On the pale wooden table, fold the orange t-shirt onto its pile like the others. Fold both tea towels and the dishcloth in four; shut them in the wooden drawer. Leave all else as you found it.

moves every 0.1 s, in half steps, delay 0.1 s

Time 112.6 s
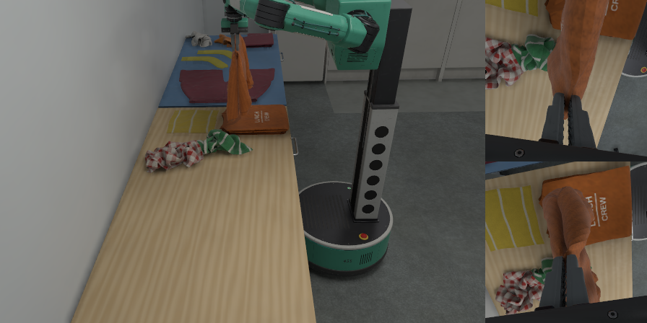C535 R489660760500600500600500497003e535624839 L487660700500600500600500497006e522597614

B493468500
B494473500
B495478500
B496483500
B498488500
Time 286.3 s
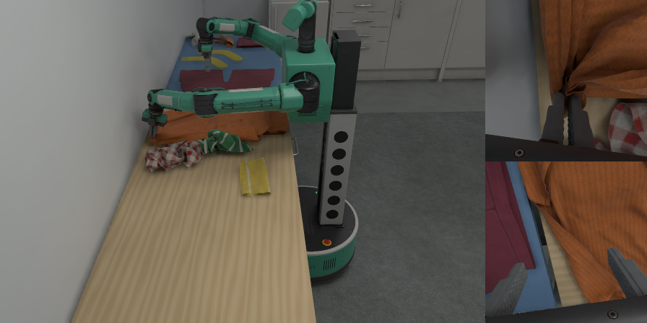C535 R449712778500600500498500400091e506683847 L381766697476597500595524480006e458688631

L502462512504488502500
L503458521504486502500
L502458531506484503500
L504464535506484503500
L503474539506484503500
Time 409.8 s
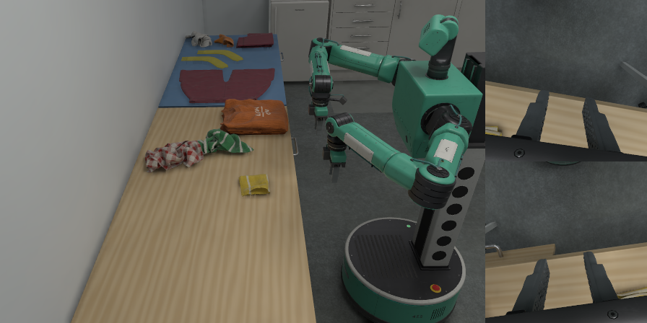C535 R572733643498600501502501400040e586675733 L573729555500600500498500400038e621677476

R494526560506476513503
R492528563508474515500
R494528562508472515500
R494530560508472515500e532508547
R495530558508474515500
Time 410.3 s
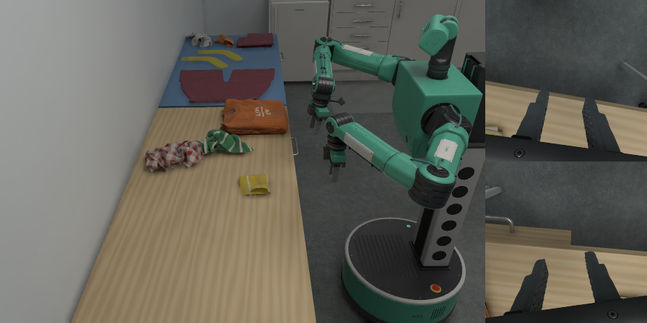C535 R570740658485599505525509404043e593678745 L573729556500600500498500400038e621677476

R495530556508474515500
R497530554506474515500
R497528552506472515500
R499530552508472515500
R500532550508474515500
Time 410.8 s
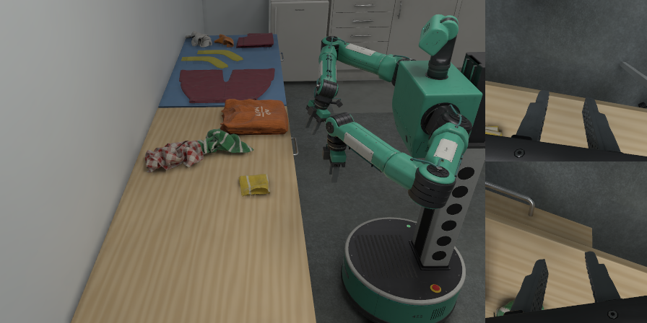C535 R569749672470595505547519414043e604682758 L573729556500600500498500400038e621677476

R500532548508474515503e545514540
R502532547508472517500e548512536
R502532545508472517500
R505532543508476515500
R505532543512478516500
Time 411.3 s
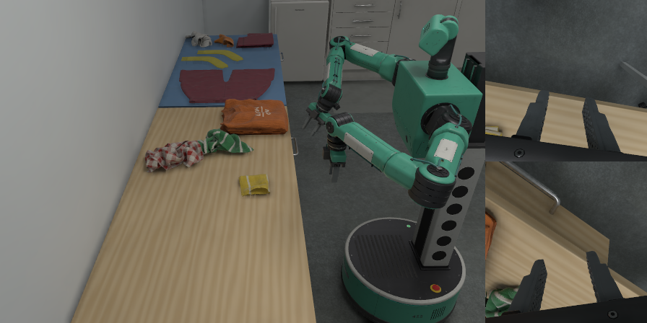C535 R569758685456590503563533430046e617686769 L573729556500600500498500400038e621677476

R505532543516480518500
R507534543518482520500
R507534541517484522500
R507534539518484520503
R507534539518484520500
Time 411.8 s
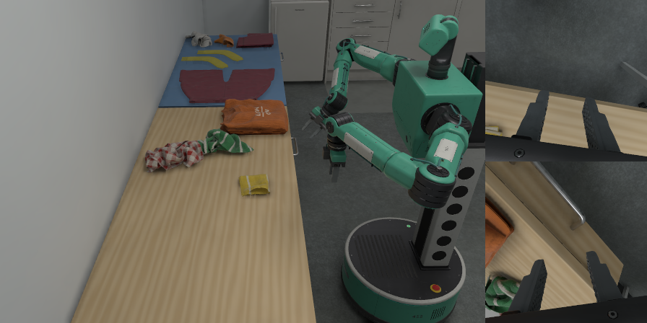C535 R570767696440580506566554448046e628692776 L573729556500600500498500400038e621677476

R507534539518484520500
R507536537520484521500
R508536535519484523500
R510534534517484522500
R512534534518484520500
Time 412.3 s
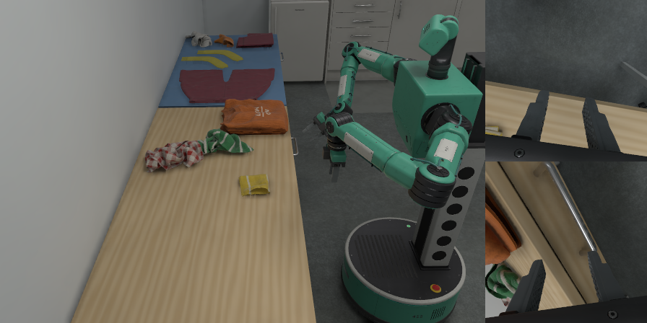C535 R572777706425566508561573468049e638698780 L573729556500600500498500400038e621677476

R512536532520484521500
R513536528520484521500e524528503
R513538526518484520500e524528503
R515536524518484520500e522526503
R512528518514486518500e514522500
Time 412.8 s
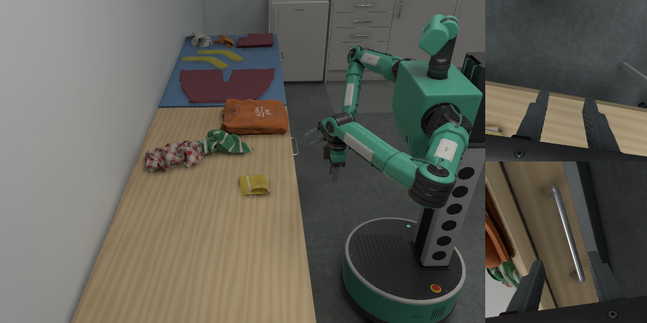C535 R575787714413549505548587491049e646704781 L573729556500600500498500400038e621677476

R509518511509490511500
R505508505505496507500
hold
R500498500500500500500
hold
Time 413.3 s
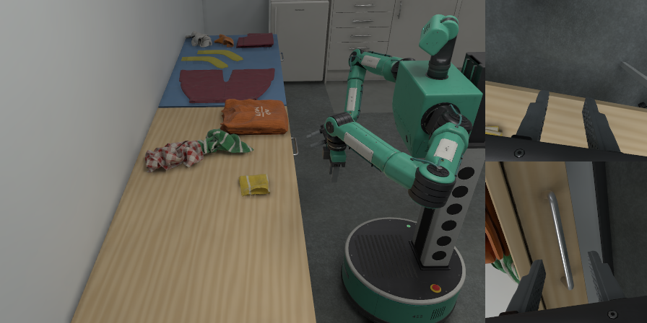C535 R577791716409542503542591499049e648707781 L573729556500600500498500400038e620677476

hold
R490502499
R478504497500500500497
R464508495
R456510496500500500496
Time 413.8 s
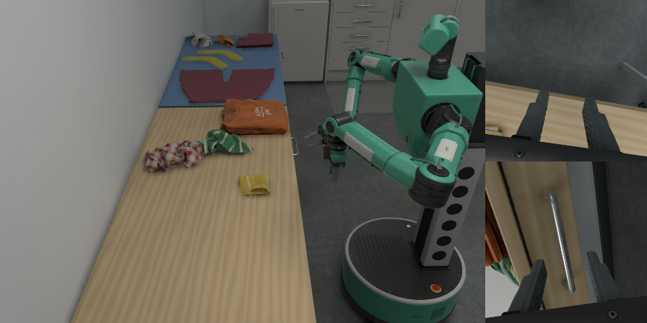C535 R573792716409542502542591499046e646708781 L573729556500600500498500400038e620677476

R452512496
R454512494
R464508495e469504488
R474504499
R488502498
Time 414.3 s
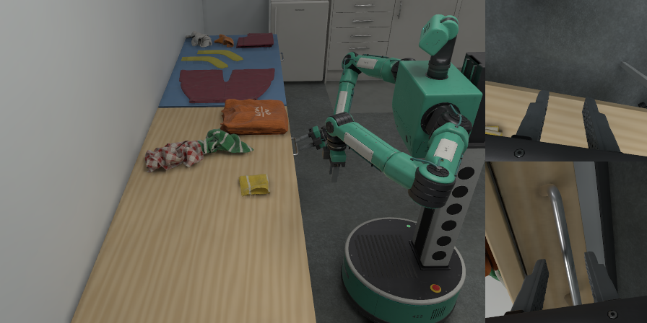C535 R562795715409542502542591499042e639710778 L573729556500600500498500400038e620677476

hold
hold
R502498500
R500498500500500500496
R492502501
R484506500
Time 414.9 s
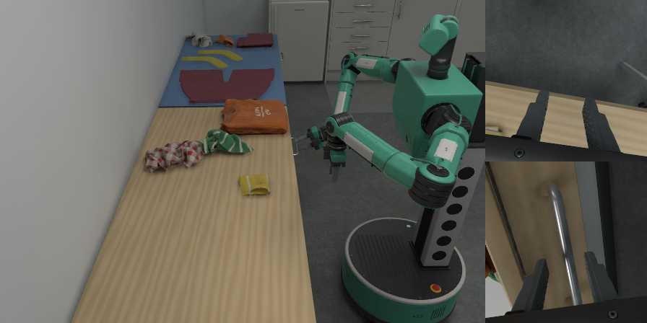C535 R561796715409542503542591499037e637711777 L573729556500600500498500400038e621677476

R480508499
R480508501500500500495
R480508501
R482508502
R490504501
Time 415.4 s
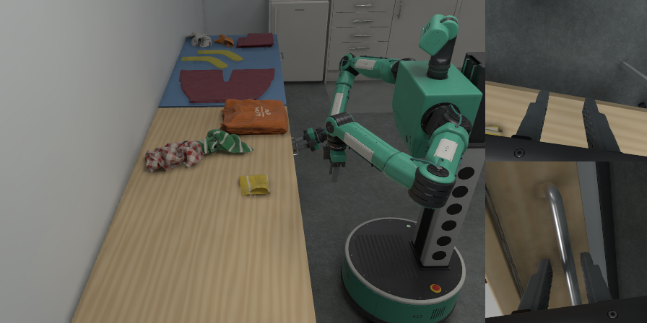C535 R555798715409542502542591499033e634712775 L573729556500600500498500400038e621677476

R494502499
hold
hold
R494502499500500498484
R496500499
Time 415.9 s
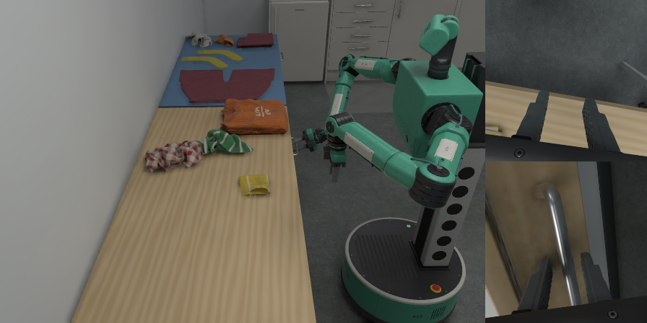C535 R554799715409542502542591499031e634713775 L573729556500600500498500400038e620677476

hold
R502494500
R502494500500500502483
hold
hold
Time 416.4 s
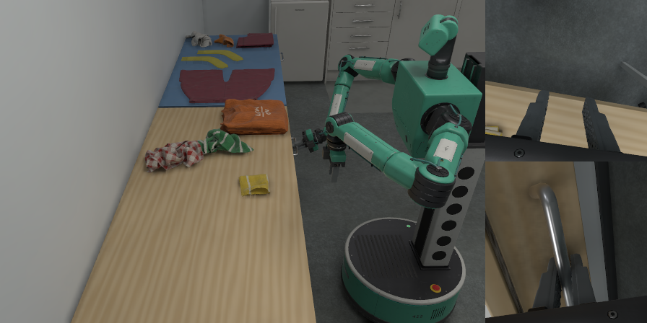C535 R554800715410543502543590499012e633713775 L573729556500600500498500400038e621677476

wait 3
R504492501
R516492500
R530492500
R548492500
R559492500
R559492500
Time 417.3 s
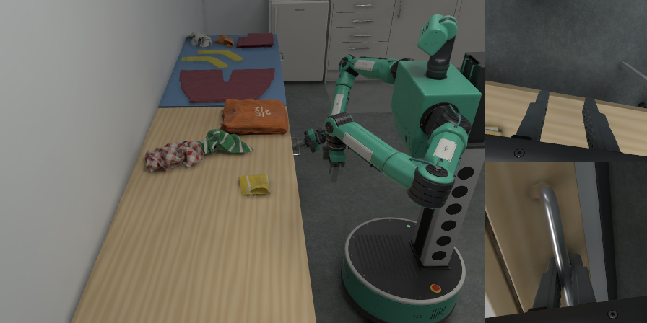C535 R558800715409542502542591499012e636713776 L573729556500600500498500400038e621677475

R557494499
R557494499
R559494500
R559494500
R559494500
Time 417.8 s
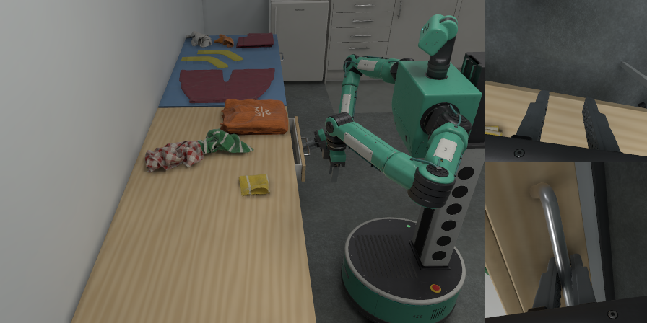C535 R571800714409542502542591499012e642713778 L573729556500600500498500400038e621677475

R559494500
R557496499
R559496500
R559496500
R559496500
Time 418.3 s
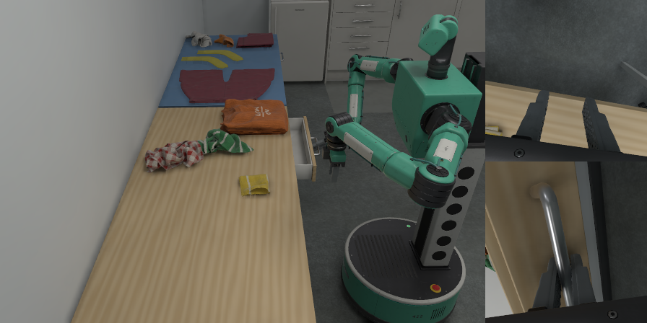C535 R583799714409541502541591499012e647714780 L573729556500600500498500400038e621677476

R559496500
R559496500
R559496500
R559498500
R559498500
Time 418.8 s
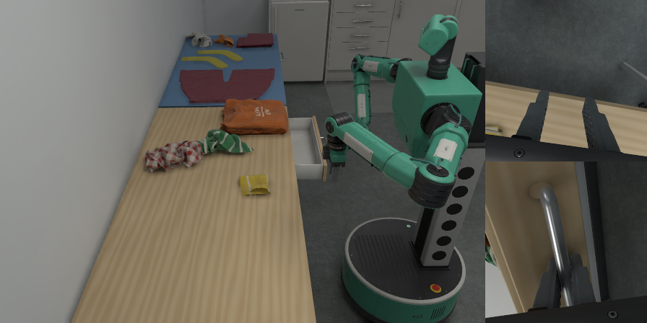C535 R595799714409541502541591499012e652714781 L573729556500600500498500400038e621677476

R561498498
R561498498
R561498498
R553498499
R542498499
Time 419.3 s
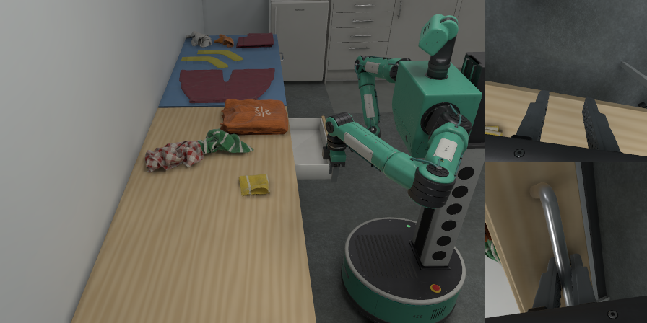C535 R608799713409541502541591499012e656715781 L573729556500600500498500400038e621677476

R530498500
hold
R514498500
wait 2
R514498500
R520498499
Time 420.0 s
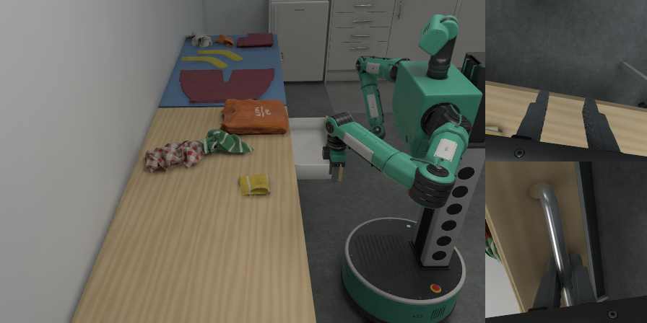C535 R612799713409541502541591499012e658715782 L573729556500600500498500400038e621677476

R524498499
R524498499
R524498499
R524498499500500498500e516500502
R524498499e518500502
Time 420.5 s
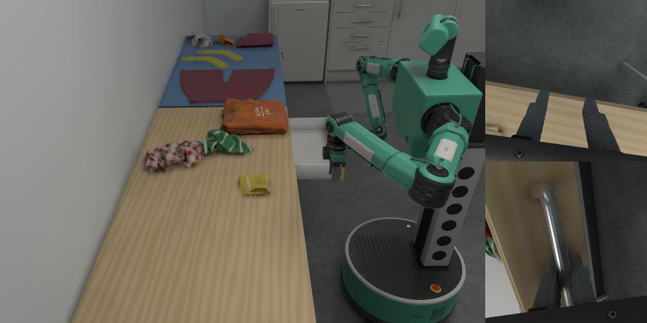C535 R615799713409541502541591499012e658716782 L573729556500600500498500400038e621677476

R524498499
R524498499
R524498499
R524498499
R524498499
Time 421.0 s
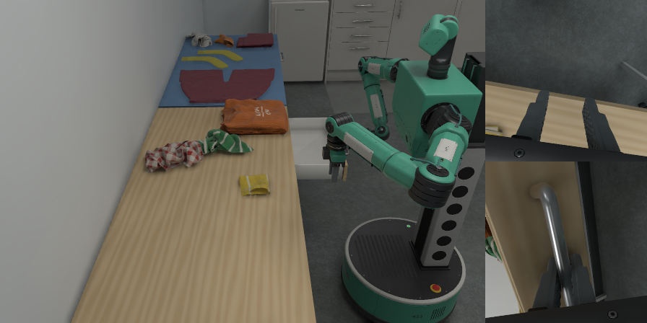C535 R618799713409541502541591499012e661716782 L573729556500600500498500400038e621677476

R524498499
R524498499
R524498499
R524498499
R524498499
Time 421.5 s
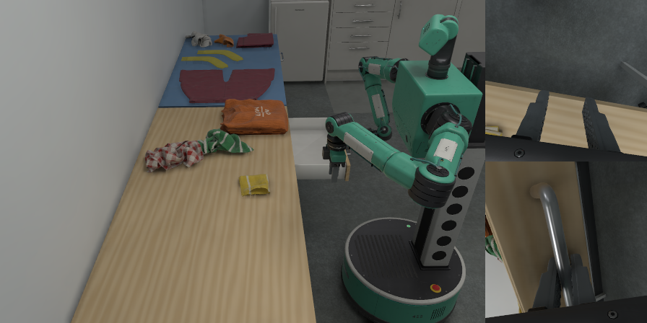C535 R621799713409541502541591499012e661717782 L573729556500600500498500400038e621677476

R524498499
R524498499
R524498499
R524498499
R524498499
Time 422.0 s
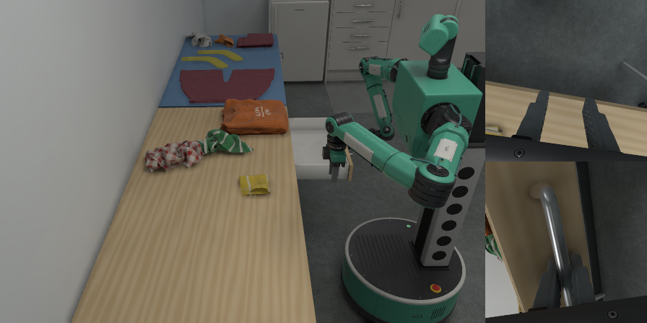C535 R624799713409541502541591499012e662717782 L573729556500600500498500400038e621677476

R524498499e514500502
R524498499e516500502
R524498499e512500502
R524498499
R524498499
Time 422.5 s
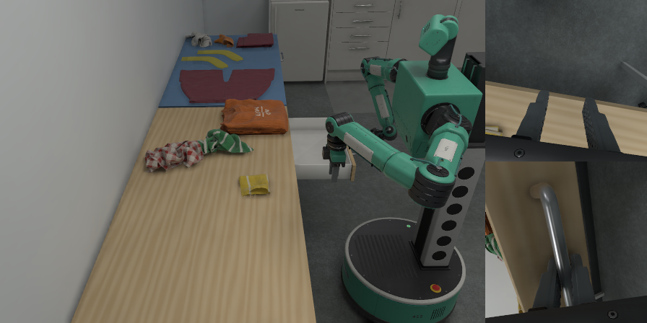C535 R628799713409541502541591499012e664718782 L573729556500600500498500400038e621677476

R524498499
R524498499
R524498499
R522498499
R522498499
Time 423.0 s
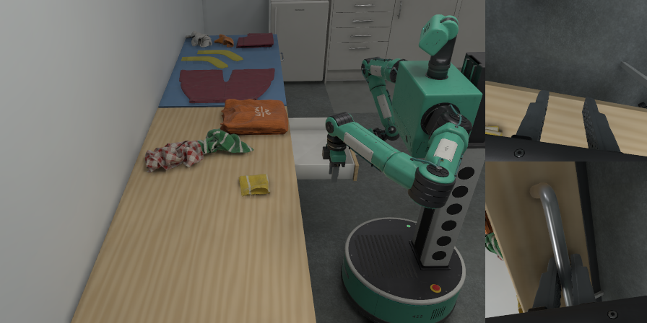C535 R631799713409541502541591499012e665718782 L573729556500600500498500400038e620677476

R524498499
R524498499
R524498499
R524498499
R524498499
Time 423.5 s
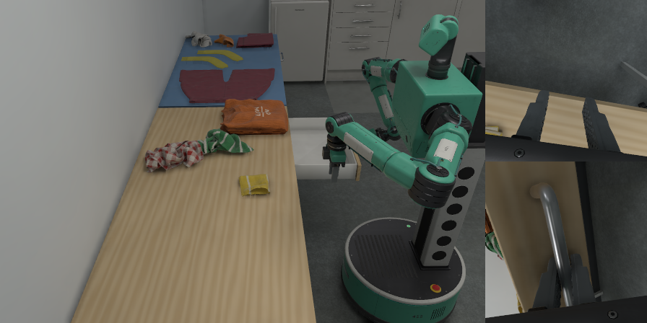C535 R634799713409541502541591499012e666719782 L573729556500600500498500400038e620677476

R524498499
R524498499
R524498499
R524498499
R524498499
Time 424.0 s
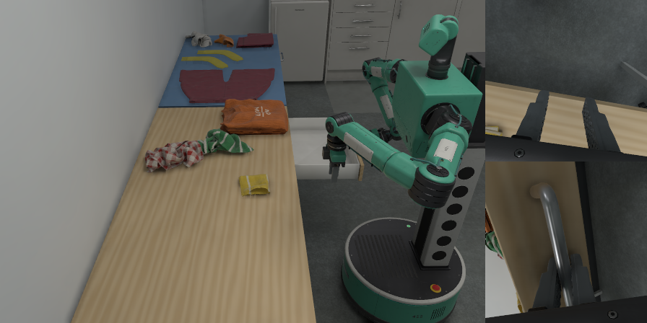C535 R637799712409541502541591499012e667719781 L573729556500600500498500400038e620677476

R524498499
R524498499
R524498499
R524498499
R524498499e514498502
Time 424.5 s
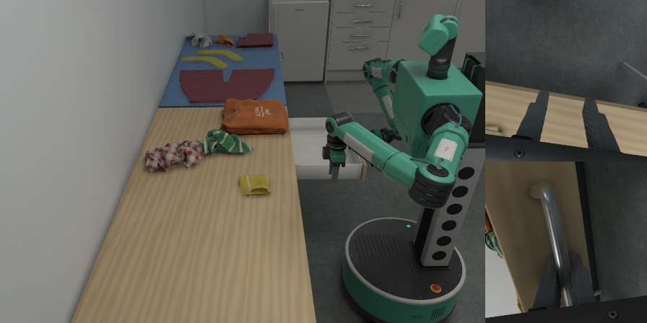C535 R640799712409541502541591499012e667720781 L573729556500600500498500400038e620677476

R524498499e516498502
R522498499
hold
hold
hold
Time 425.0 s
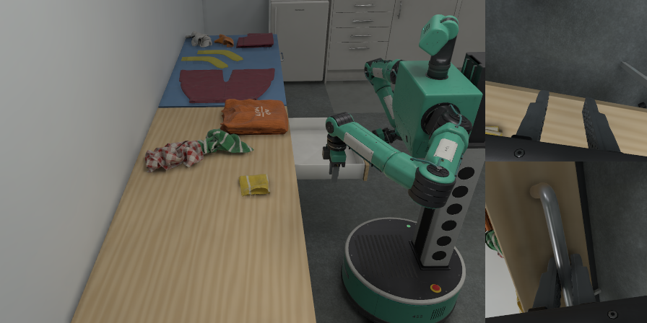C535 R642799712409541502541591499012e669720781 L573729556500600500498500400038e620677476

R514498500500500498510
R516496500501500496524
R512496500
R506498499
hold
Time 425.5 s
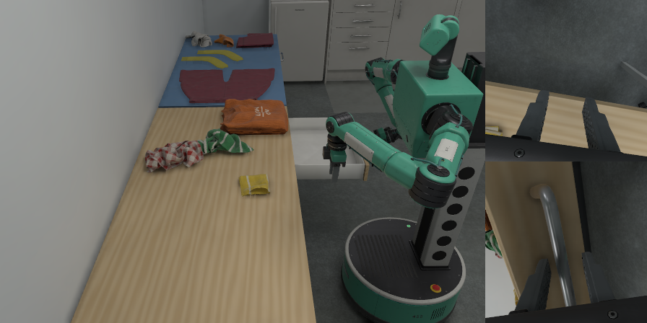C535 R645798712410543502543590499036e670720782 L573729556500600500498500400038e620677476

hold
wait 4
R500500498
hold
hold
hold
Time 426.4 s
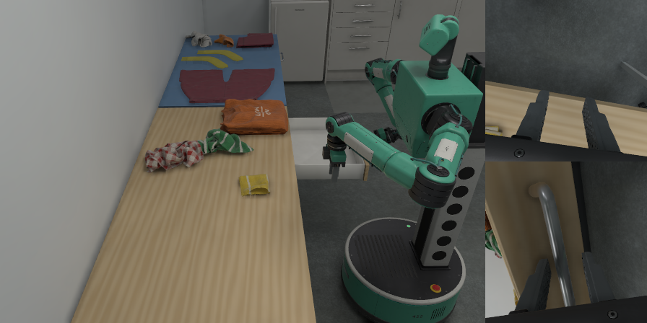C535 R645799712410543502543590499036e670720781 L573729556500600500498500400038e620677476

R514492500500502500503
R528486500500502500506
R534484498
R534484498500500502503
R533484498
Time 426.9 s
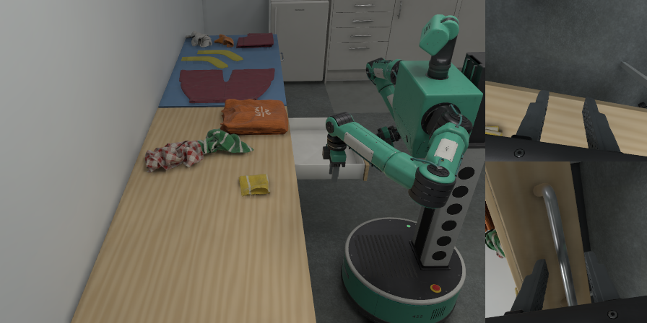C535 R650796712410543503543590499045e671720781 L573729556500600500498500400038e620677476

R530486500e520494503
R520490501e518494502
hold
hold
hold
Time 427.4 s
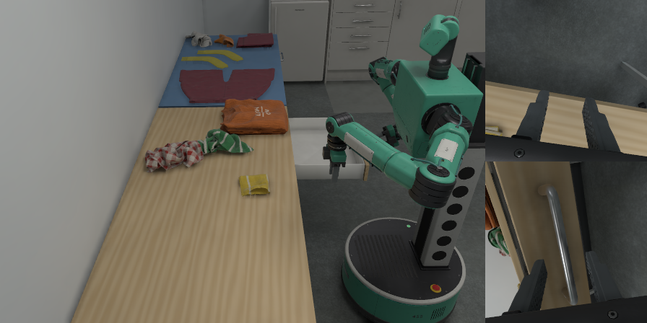C535 R655793712409542503542591499045e675720782 L573729556500600500498500400038e620677476

R500496498 L502496500
R502488498e500488500 L502486500e500486500
R502474500e500472500 L502472498e500472500
R502460500e500460500 L502460498e500460500
R502452500e502454502 L502452500e498458502
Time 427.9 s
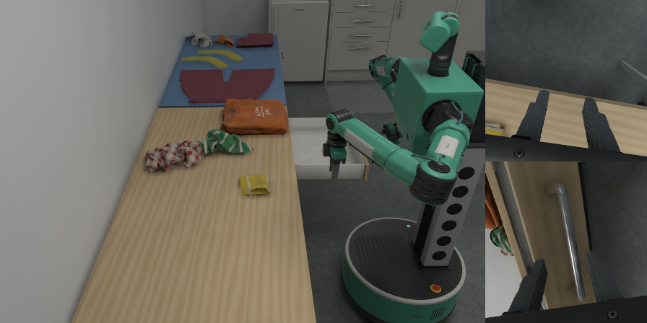C535 R655789712410542503542591499045e675717782 L573725556500600500498500400038e620674476

R502450500e502454502 L502450500e498458502
R500456500e500456502 L502454500e498460500
R500458500e500460500 L502458498e500460500
R502462500e500462500 L502462498e500462500
R502462500e500462500 L502462500e498464500
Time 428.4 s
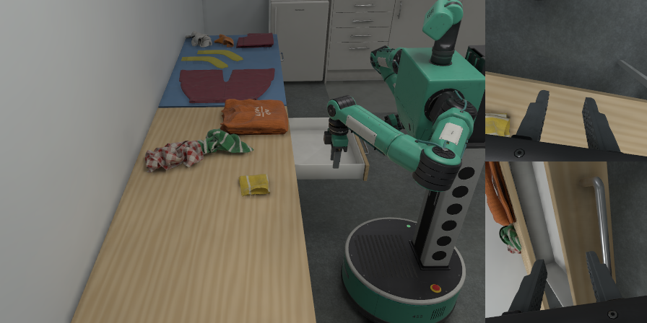C535 R655777712410543503542591499045e675705782 L573713556500600500498500400038e620663476

R502460498e500460500 L502458500e498462502
R502460498e500462500 L502460500e498460500
R502462500e498462500 L502462500e500460500
R500462500e498460500 L502460500e500462500
R500458500e500458500 L502456498e500460500
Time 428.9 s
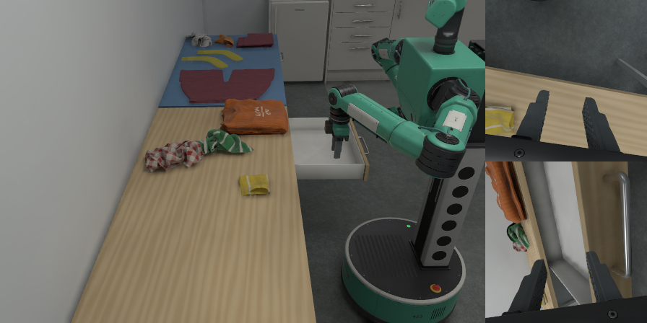C535 R655767712410542503542591499045e675695782 L573703556500600500498500400038e620653476

R502458500e500458500 L502458498e500460500
R502464500e498464498 L502466500e500460500
R502478498e499476496 L502478500e498470500
hold
hold
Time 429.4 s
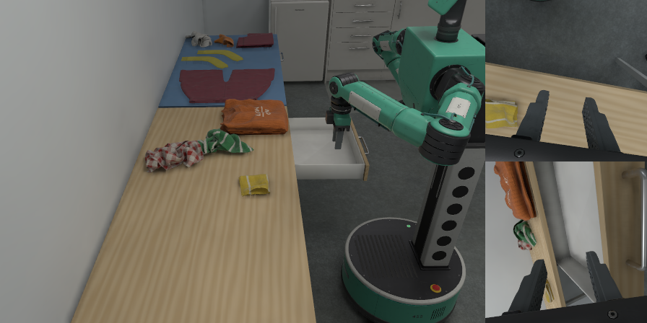C535 R655759712409542503542591499045e675685782 L573694556500600500498500400038e620642476

hold
hold
hold
B502501500
B509503500
R500498500 B522508500
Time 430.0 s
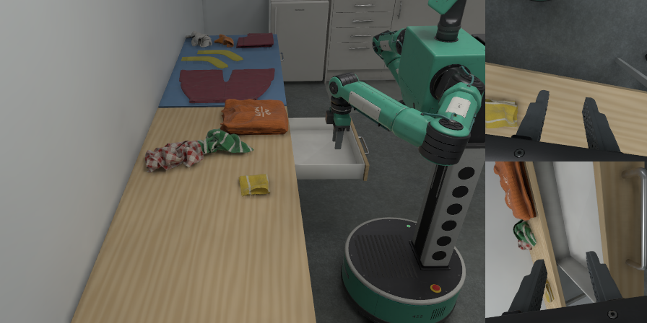C535 R655759712409542503542591499045e675685781 L573694556500600500498500400038e620642476

B535513500
B546517500
B553519500
B557521500
B556520500
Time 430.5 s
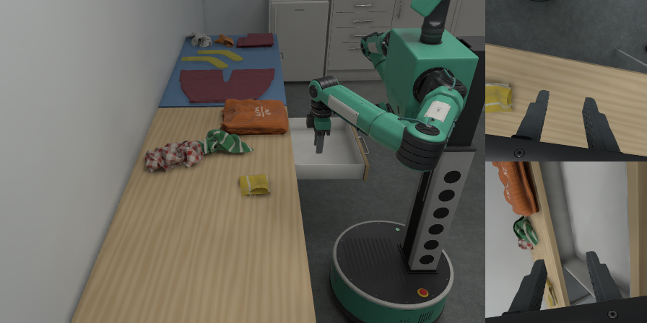C535 R635759705409542503542591499045e655685775 L553694549500600500498500400038e600642469

B551518500
B543515500
B531511500
B518507500
hold
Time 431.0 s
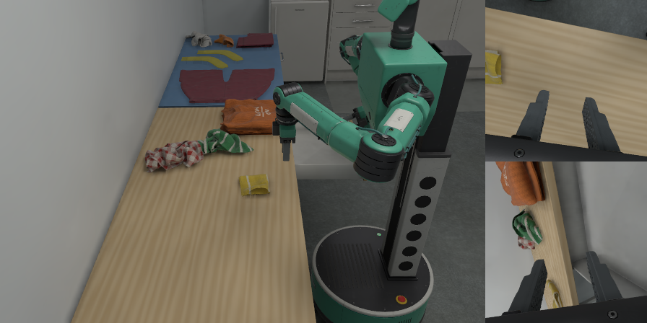C535 R609759696410543503543590499045e630685767 L527695541500600500498500400038e575642461

hold
hold
hold
hold
hold
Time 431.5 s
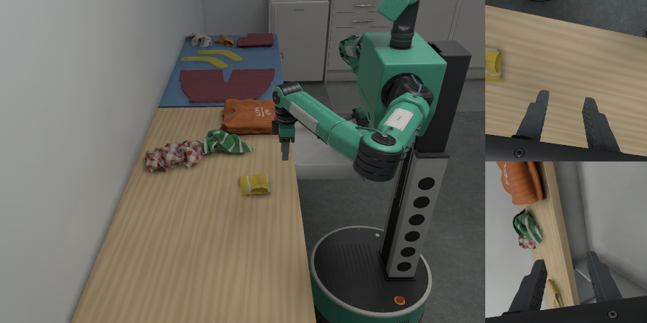C535 R609759696409542503542591499045e628685766 L527694540500600500498500400038e574642460

hold
hold
hold
hold
R479502503494502499500
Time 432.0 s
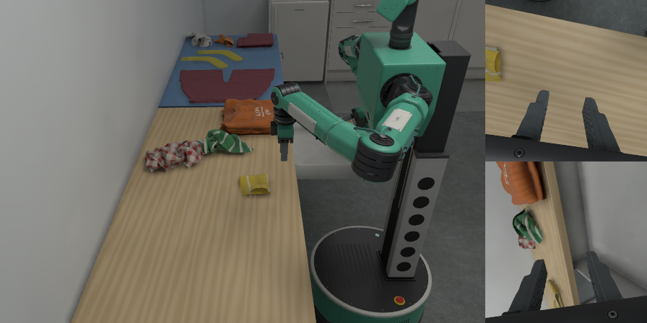C535 R608759696409542503542591499045e628685766 L527694540500600500498500400038e574642460

R455506506488506496503
R429510507485508494500
R413512505481510493500
R405512498477512491500
R406508492477512491500
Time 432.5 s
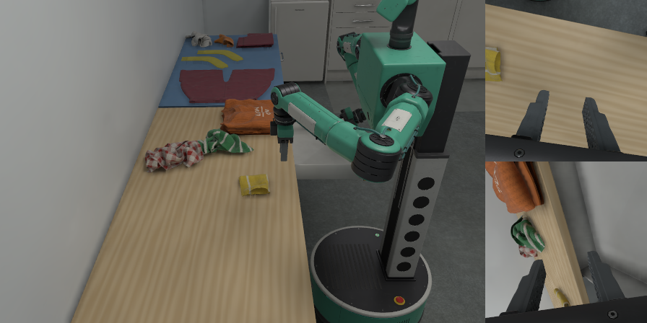C535 R594761698411546503545588486048e626680767 L526694540500600500498500400038e574642460

R407506486477510493500
R409504484477512491503
R418502479477514487500e468506496
R428500477480516485500e467512494
R431500471480518483500e461518491
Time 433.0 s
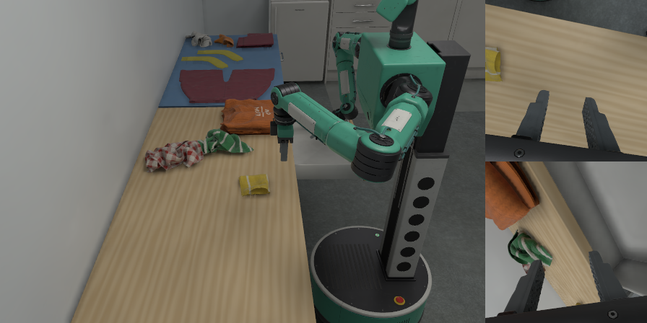C535 R569764694416555503550578462051e620679767 L526694540500600500498500400038e574642460

R432498463480518481500
R431496453478518481500
R432496447479520479500
R433496443479520479500
R435496439478518481500
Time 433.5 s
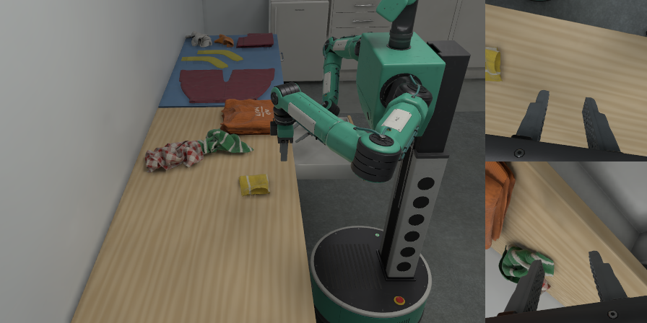C535 R550764684428569505553560440051e607686763 L526694540500600500498500400038e574642460

R441496438478518481500
R445496438480520479503e427532458
R450496437482520480500e426530452
R454496438487522478500e424532446
R458494436489522476500
